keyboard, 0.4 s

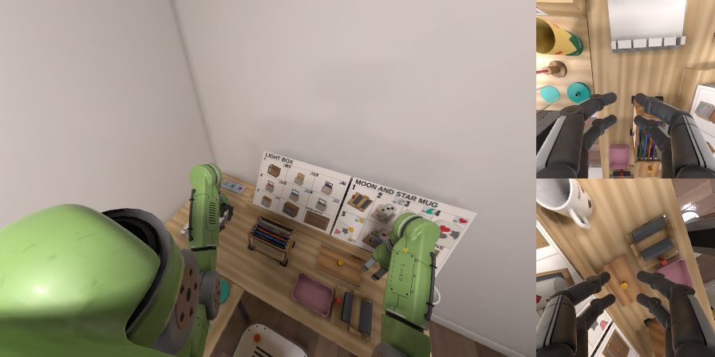R 377 671 225, 0 100 -1, -80 0 -61, 36, tips 18 -28 146, 18 23 146, -18 23 146, -18 -23 146. L -188 637 390, 1 100 0, 44 -1 90, 24, tips 18 20 147, 18 -20 147, -18 -20 147, -18 21 147. Base. Head 26 45. Camera 1684, 0 71 70, 100 0 0

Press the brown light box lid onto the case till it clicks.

R> a25 f13 w38 q18 x18 thumb 0 7 -2 index 0 -7 -2 middle 0 -8 -2 ring 0 7 -2 L> a16 r1 w2
